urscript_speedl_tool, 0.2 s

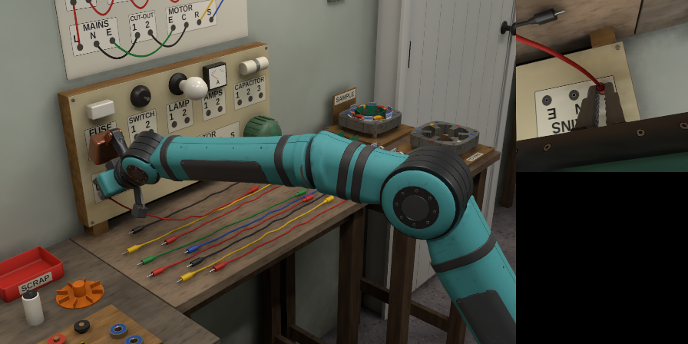R -356 613 1261, -57 60 56, -70 1 -71, 10. Base. Camera 723, -1 41 91, 100 3 0

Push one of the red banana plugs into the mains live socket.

speedl(in_tool([0.005, -0.002, -0.007, 0.00, 0.00, 0.00]), a=5)
rq_move(255)
set_base([0.002, 0.000, 0.00])
